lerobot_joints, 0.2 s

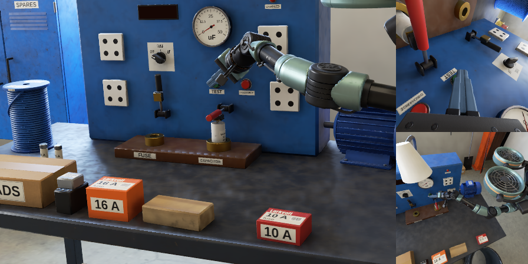R joints 40 98 84 54 104 42 -138, 314 -716 208, 14 -85 -50, 53 -36 77, 0. Torso joints 432. Camera 969 866 541, -34 -90 -27, -93 37 -5
{"j1.pos": 39.5, "j2.pos": 98.5, "j3.pos": 84.4, "j4.pos": 53.7, "j5.pos": 104.1, "j6.pos": 41.6, "j7.pos": -138.1, "grip.pos": 0, "t1.pos": 431.5}

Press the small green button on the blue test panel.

{"j1.pos": 41.6, "j2.pos": 98.5, "j3.pos": 84.6, "j4.pos": 51.5, "j5.pos": 104.2, "j6.pos": 41.6, "j7.pos": -137.9, "grip.pos": 0, "t1.pos": 431.5}
